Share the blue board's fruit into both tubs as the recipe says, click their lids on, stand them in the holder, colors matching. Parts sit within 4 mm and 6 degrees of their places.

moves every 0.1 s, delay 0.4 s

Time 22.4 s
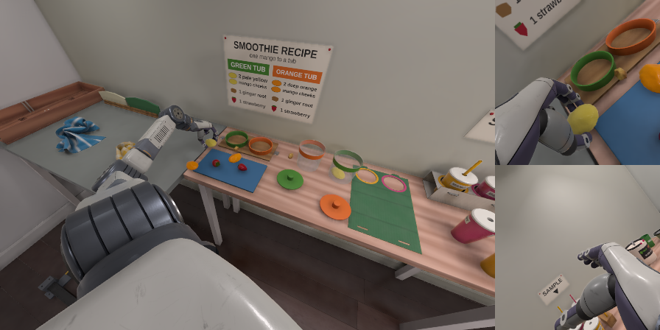C546 R643558220506502600593464495096t515488623i521606624m504606625r487607622l472604602e564625149 L459635421517598504436514425040t515482624i524426625m506427625r491460562l479461556e419594324 E548545

L552486483508503501500
L552486483507502501500
L552487484505502501500
L551489484504502501500r500499499l500499499
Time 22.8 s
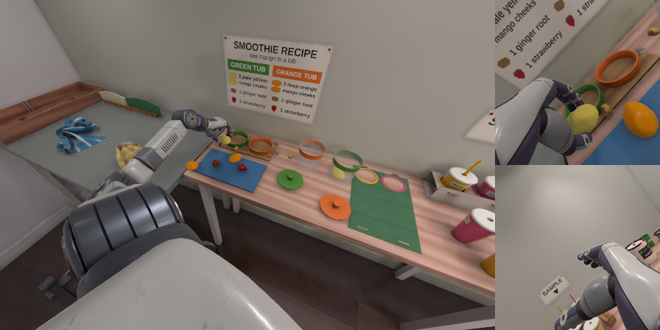C546 R643558220506502600593464495096t515488623i521606624m504606625r487607622l472604602e564625149 L478627416517596521433527431040t515482624i524426625m506427625r491460559l479461553e417599318 E548545

L551490484504502501500
L552490483504502502500
L553490483504502502500
L553491483503502502500r500498499l500499500
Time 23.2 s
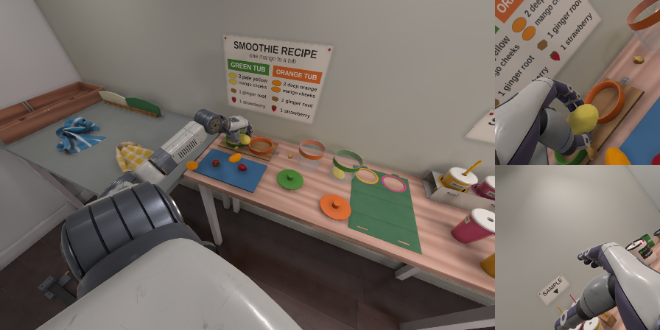C546 R643558220506502600593464495096t515488623i521606624m504606625r487607622l472604602e564625149 L500621409516594529430532436040t515482624i524426625m506427625r490459557l479460552e421601320 E548545

L552491483502501502500
L551492484502501503500
L553493483501502503500
L552494483501502503500
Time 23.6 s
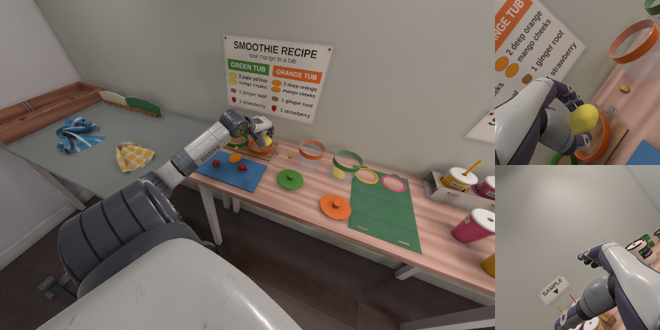C546 R643558220506502600593464495096t515488623i521606624m504606625r487607622l472604602e564625149 L522617402514593534428533440040t515482624i524427625m506427625r490458556l478459551e432605325 E548545

L553494483501502504500
L553495483500502504500
L553496483499502504500
L552497483499502505500
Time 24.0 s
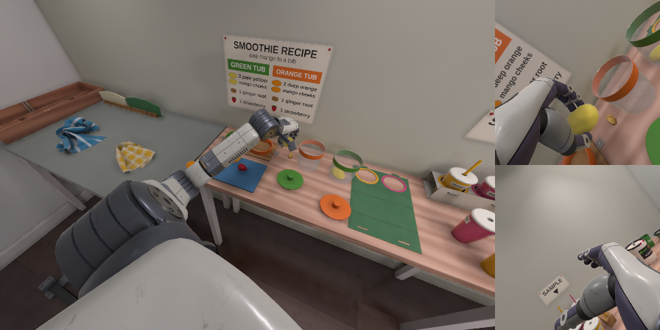C546 R643558220506502600593464495096t515488623i521606624m504606625r487607622l472604602e564625149 L544614395511593536425531442040t515482624i524427625m506427625r490457556l478458551e450609329 E548545

L552498483499502505500
L553500483497503506500
L551503484496503507500
L547505485494503508500
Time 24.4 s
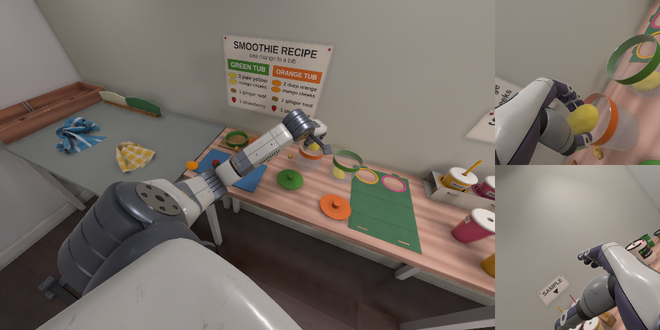C546 R643558220506502600593464495096t515488623i521606624m504606625r487607622l472604602e564625149 L566612388506593535422526444040t515482624i524427625m506427625r490457556l478458551e472609332 E548545

L540509487493504509500
L528512492493504508500
L515514496493503506500
L506514499496502503500
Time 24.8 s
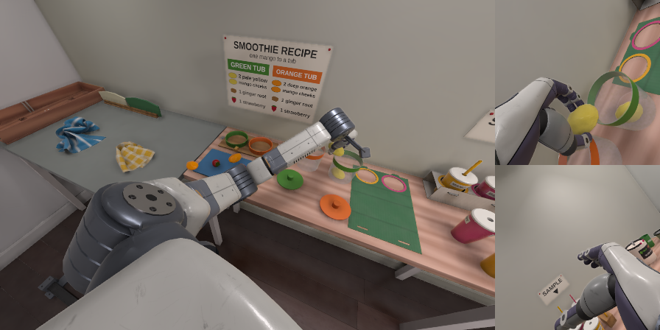C546 R643558220506502600593464495096t515488623i521606624m504606625r487607622l472604602e564625149 L588613381498595531417515446040t515482624i524427625m506427625r490457556l478458551e494604331 E548545

L502513500
L500509500500500500500
hold
hold
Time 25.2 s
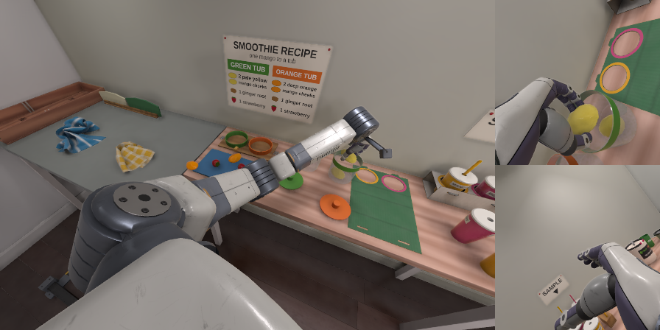C546 R643558221506502600593464495096t515488623i521606624m504606625r487607622l472604602e564625149 L597617378489597522414502449040t515482624i524427625m506427625r490457556l478458551e508596329 E548545

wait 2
Lt501492499i499505499m500503499
Lt500497500i500502500m500501500
Lt500501500i500499500m500499500
Lt500503500i500497500m500497500
Lt500504500i500495500m500495500
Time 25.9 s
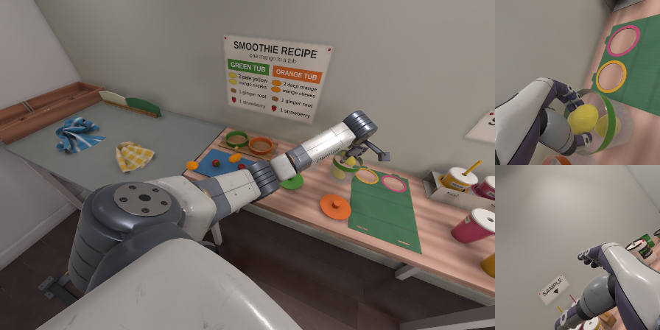C546 R643558220506502600593464495096t515488623i521606624m504606625r487607622l472604602e564625149 L598621378488597521414500449040t515482624i524427625m506427625r490457556l478458551e509597328 E548545

hold
Lt500501500i500497500m500497500r500502502l500501502
Lm500498500r500501504l500501503
Lr500502507l501502505
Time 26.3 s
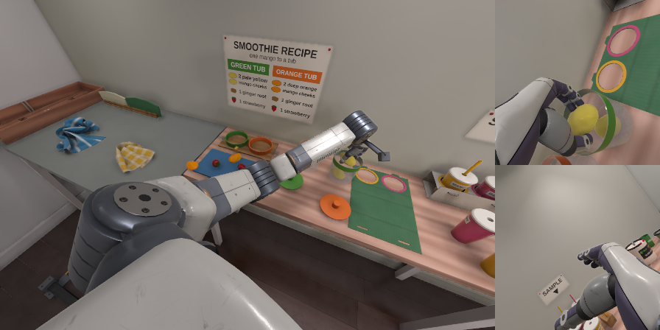C546 R643558220506502600593464495096t515488623i521606624m504606625r487607622l472604602e564625149 L598621378488597521414500449045t515485624i524424626m506425625r490457556l478458551e509597328 E548545

Ll501501503
L500499499r500500504
L500493500i499500500r500500502l501501503
L499487500r500500502
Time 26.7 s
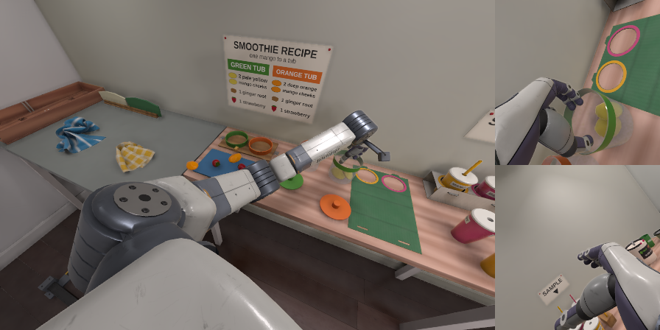C546 R643558220506502600593464495096t515488623i521606624m504606625r487607622l472604602e564625149 L598621378488597521414500449051t515486624i524421626m506421625r490458558l478459553e509597328 E548545

L491486500
L479489500502499499500r500501501l500500502
L466493501504498495500r500501501l500500501
L456496501506497492500
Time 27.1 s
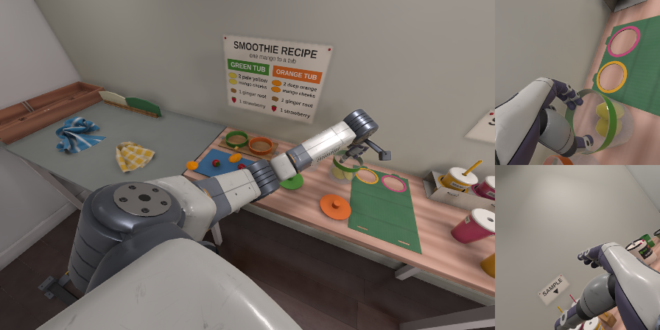C546 R643558220506502600593464495096t515488623i521606624m504606625r487607622l472604602e564625149 L598619378488597521414500449051t515486624i524420626m506420625r490459564l479461557e509597328 E548545

L449499502506497492500
L446500502505497492500
L444501502504498493500
L444501502503498494500
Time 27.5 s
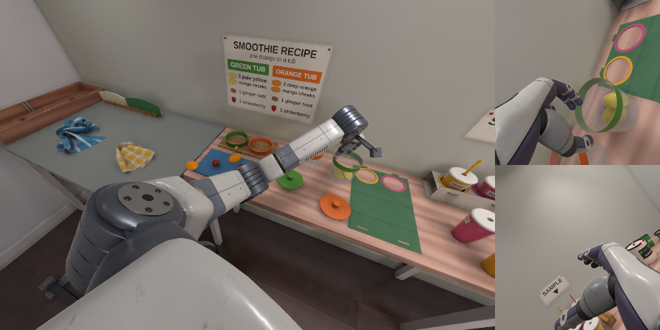C546 R643558220506502600593464495096t515488623i521606624m504606625r487607622l472604602e564625149 L588615378493597525415507448051t515486624i523420626m506420625r490460566l479461559e501600330 E548545

L445502502501498495500
L445503502500498496500
L445504503500498496500
L444504504500499496500
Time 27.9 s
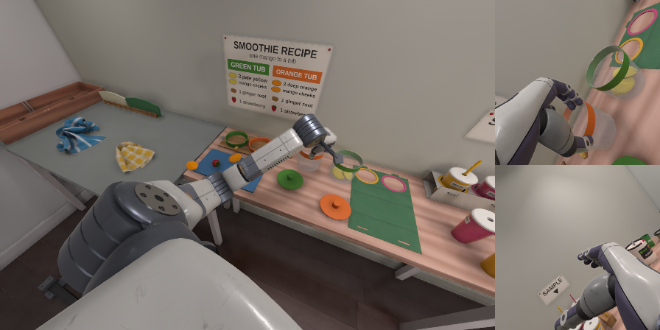C546 R643558220506502600593464495096t515488623i521606624m504606625r487607622l472604602e564625149 L565615379503595532419520446051t515486624i523420626m506420625r490460566l479461559e477610330 E548545

L445504503500499496500
L445504503499499497500
L446505504498498497500e451491476
L445506504498498497500e454491471
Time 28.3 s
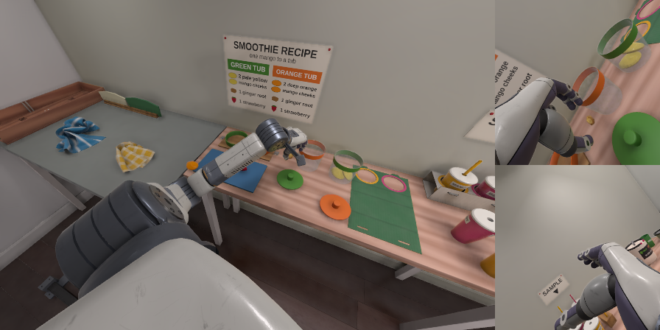C546 R643558220506502600593464495096t515488623i521606624m504606625r487607622l472604602e564625149 L542616380508594533422527444051t515486624i523420626m506420625r490460566l479461559e452612326 E548545

L445506504498499497500e458491469
L444506504497499498500
L445507504497498498500
L445508505497498498500
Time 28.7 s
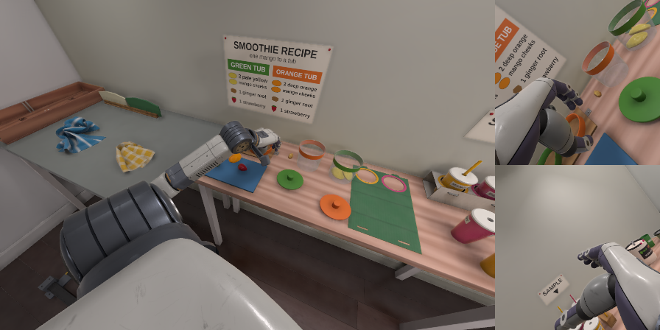C546 R643558220506502600593464495096t515488623i521606624m504606625r487607622l472604602e564625149 L519618381513594532424530442051t515486624i523420626m506420625r490460566l479461559e428609317 E548545

L445508505496499498500
L445507505495499498500
L446508505494498498500
L446509506493498499500
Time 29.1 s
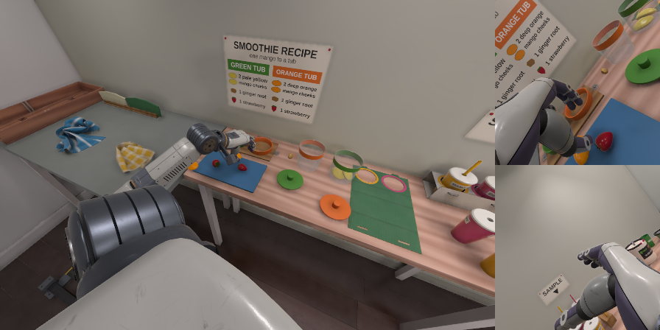C546 R643558220506502600593464495096t515488623i521606624m504606625r487607622l472604602e564625149 L496620383516594529427531439051t515486624i523420626m506420625r490460566l479461559e412605304 E548545

L446509506492498499500
L446509506492498499500
L450510505491498499500
L455510505489497500500
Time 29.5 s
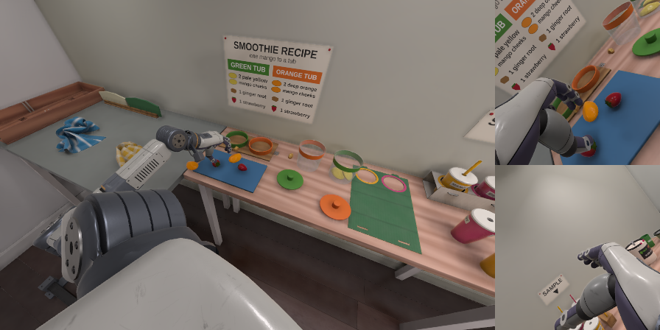C546 R643558220506502600593464495096t515488623i521606624m504606625r487607622l472604602e564625149 L473624384519596522429529436051t515486624i523420626m506420625r490460566l479461559e403601293 E548545

L462508505488497500500
L468508505488497501500
L477508504490498501500
L485506503492498501500
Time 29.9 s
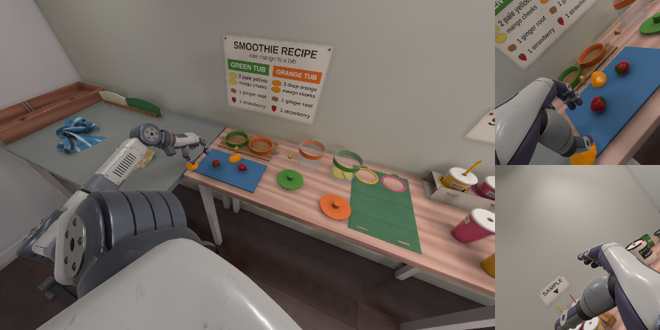C546 R643558220506502600593464495096t515488623i521606624m504606625r487607622l472604602e564625149 L451628386520597510431522431051t515486624i523420626m506420625r490460566l479461559e400598289 E548545

L492503502
hold
L500500500
hold
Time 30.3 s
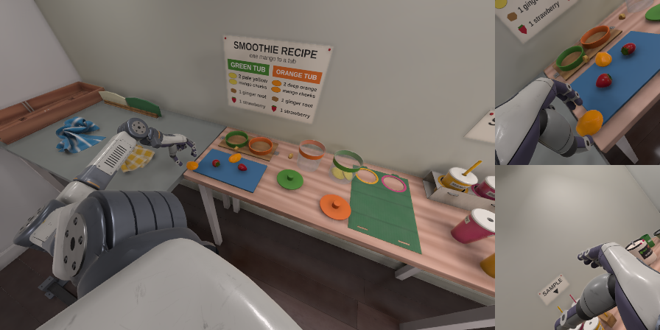C546 R643558220506502600593464495096t515488623i521606624m504606625r487607622l472604602e564625149 L438631387520598495434510426051t515486624i523420626m506420625r490460566l479461559e399594293 E548545

L501502500t500503500i500497500m500497500
L505506502499498500500
L509511504499496500500
L510517505500496500500
L509521504500496500500
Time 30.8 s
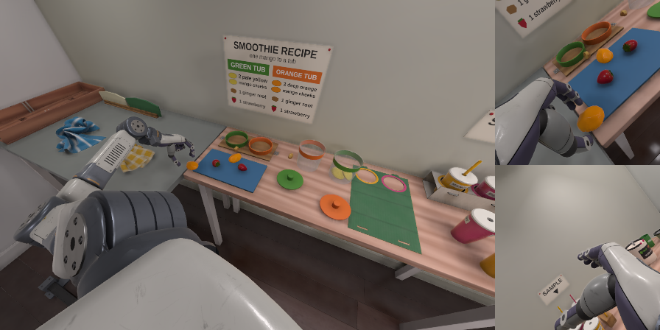C546 R643558220506502600593464495096t515488623i521606624m504606625r487607622l472604602e564625149 L437631388519598493434508425051t515486624i523420626m506420625r490460566l479461559e398593295 E548545

L505520502
L502515500
L500508500
hold
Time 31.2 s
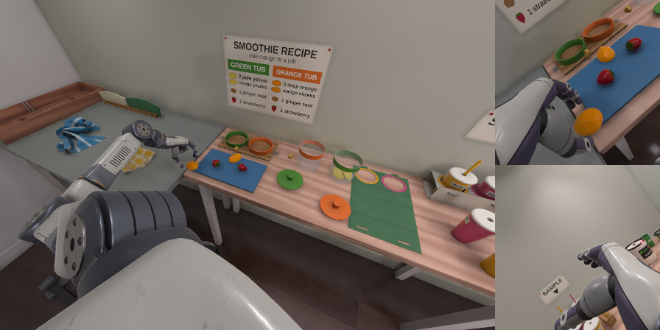C546 R643558220506502600593464495096t515488623i521606624m504606625r487607622l472604602e564625149 L440636389520598493438507422056t515489624i523418626m507418625r490460566l479461559e400595295 E548545

hold
hold
L499501500t500494500i500505500m500505500
L498501500
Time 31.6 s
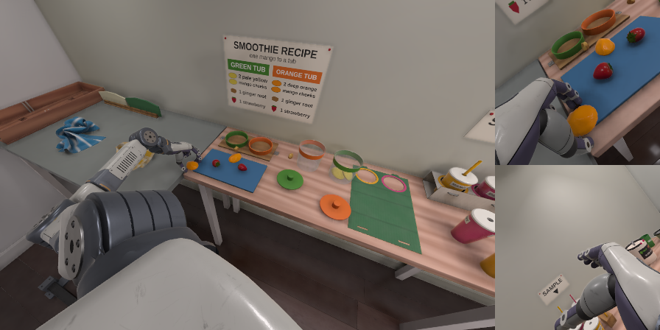C546 R643558220506502600593464495096t515488623i521606624m504606625r487607622l472604602e564625149 L441642390520598493439507421056t515489624i523418626m507418625r490460566l479461559e401597295 E548545

L498501500m500505500
Lt500496500i500505500m500505500
L499501500t500496500i500505500m500505500
Lt500501500i500505500m500501500
Li500506500m500499500
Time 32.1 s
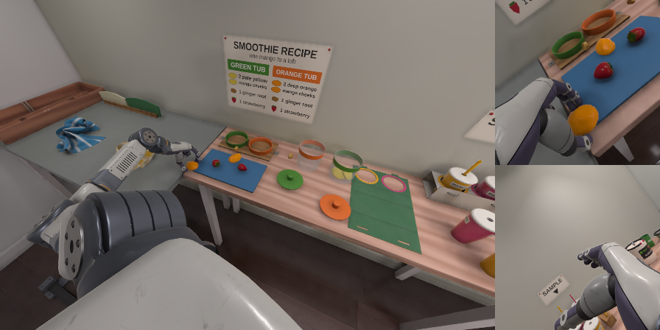C546 R643558220506502600593464495096t515488623i521606624m504606625r487607622l472604602e564625149 L441642390520598494439507421048t515484624i524420626m506422625r490460566l479461559e401597295 E548545

L500500500t500499500i500501500m500501500
L500495500500499500500t501492499i499502499m500503499r500500499l500500499
L502488500501498499500t501487498i499504499m500506499r500500497l500500497
L509480500504494498500t501487498i499505499l501500497
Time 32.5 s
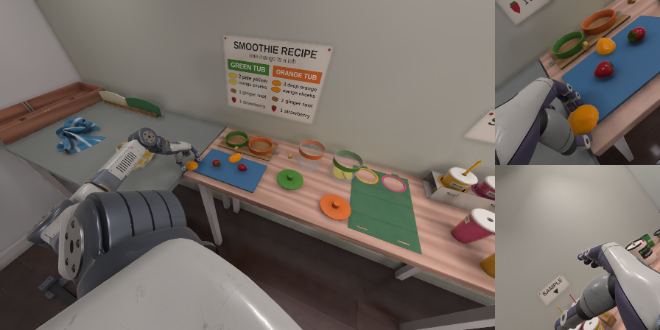C546 R643558220506502600593464495096t515488623i521606624m504606625r487607622l472604602e564625149 L441642390520598494439507421045t515484624i524423626m506424625r490460566l479461559e401597295 E548545

L518476500506491497500i500506499m500506499r500500497
L531476502506489496500i500507499r500500497l501499497
L542477504506489496500
L548480504504490497500r500500497
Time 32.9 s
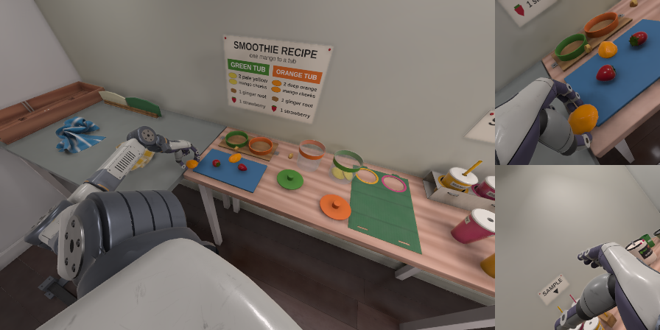C546 R643558220506502600593464495096t515488623i521606624m504606625r487607622l472604602e564625149 L441640390521598495440508420043t515482624i524424625m507425625r490460565l479461558e401597294 E548545

L551483503503491497500r500500497l500500498
L553485503502491497500
L552487503502492497500
L554487504501492497500r499499498l500499499
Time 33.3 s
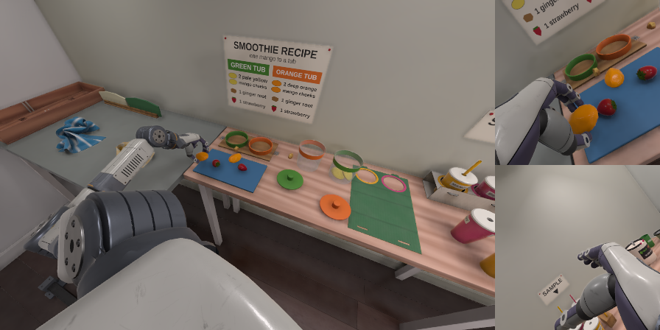C546 R643558220506502600593464495096t515488623i521606624m504606625r487607622l472604602e564625149 L456629391525596507455519413041t515481624i524425625m507426625r490460561l479460554e401599292 E548545

L554488503500492497500
L553489503500493498500
L553490502500493498500r500498499l500499499
L553491502499493498500
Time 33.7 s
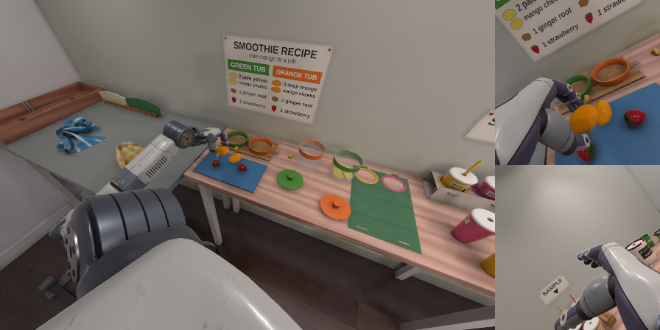C546 R643558220506502600593464495096t515488623i521606624m504606625r487607622l472604602e564625149 L478623393528595514467523408041t515481624i524425625m507426625r491460558l479460553e407602299 E548545

L553491502499493498500
L553492502499493498500
L554493500498493498500
L555494500497493498500
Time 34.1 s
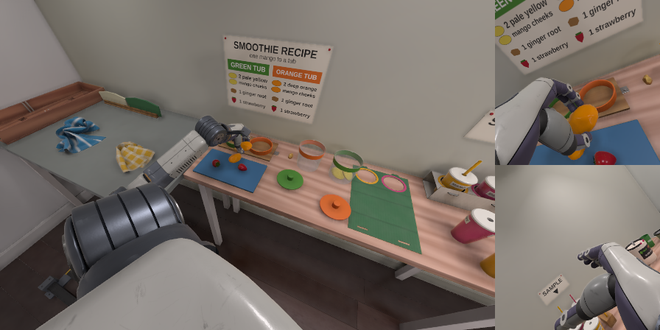C546 R643558220506502600593464495096t515488623i521606624m504606625r487607622l472604602e564625149 L501618394529594516478523405041t515481624i524425625m507426625r490458556l478459551e418606311 E548545

L554494500497493499500
L554495500497493499500
L554495500497492499500
L555497500495491499500
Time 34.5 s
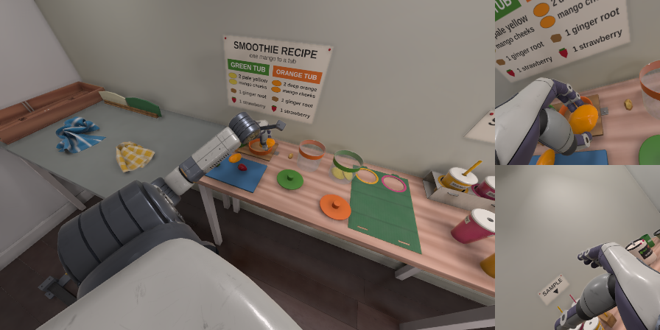C546 R643558220506502600593464495096t515488623i521606624m504606625r487607622l472604602e564625149 L524615395530594517489521403041t515481624i524425625m507426625r490458556l478458551e438610323 E548545

L554499499494491500500
L548503499493490500500
L541506499493489500500
L530510499492490501500
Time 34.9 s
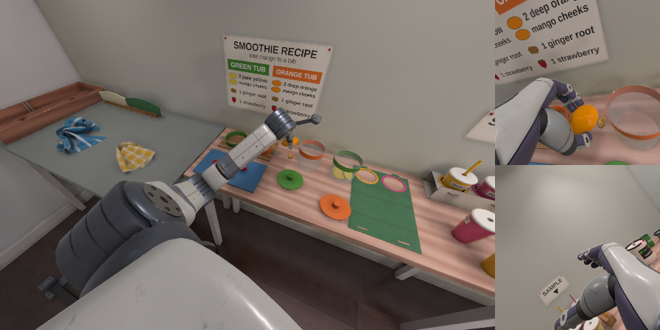C546 R643558220506502600593464495096t515488623i521606624m504606625r487607622l472604602e564625149 L547613395529594516500516401041t515481624i524425625m507426625r490458556l478458551e463612329 E548545

L519513499493491501500
L508514500495494501500
L502513500
L500508500
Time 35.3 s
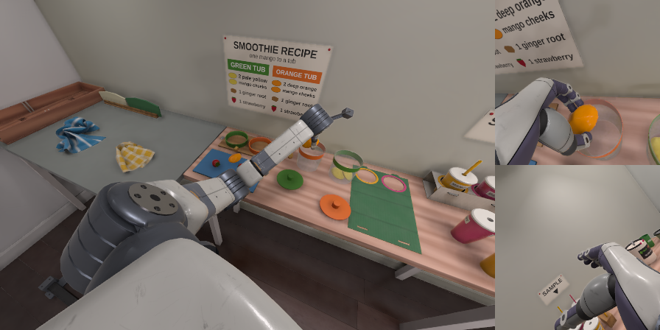C546 R643558220506502600593464495096t515488623i521606624m504606625r487607622l472604602e564625149 L566615394527596510515506401041t515481624i524425625m507426625r490458556l478458551e488608329 E548545

hold
hold
hold
Lt500494499i500503500m500503499
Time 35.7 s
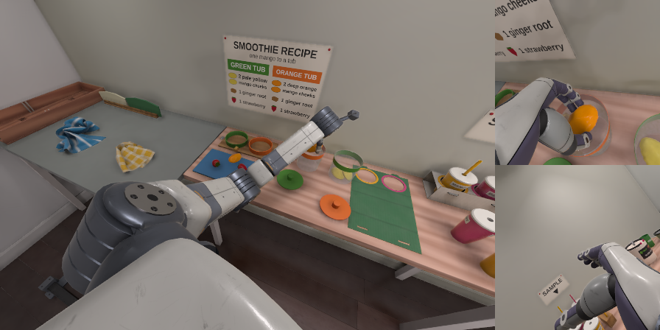C546 R643558220506502600593464495096t515488623i521606624m504606625r487607622l472604602e564625149 L569620394525597506522500402041t515481624i524425625m507426625r490458556l478458551e495606328 E548545

Lt500499500i500501500m500501500
Lt500502500i500498500m500498500
Lt500504500i500496500m500496500
Li500496500m500496500
Li500498500m500496500r500501501l500501501
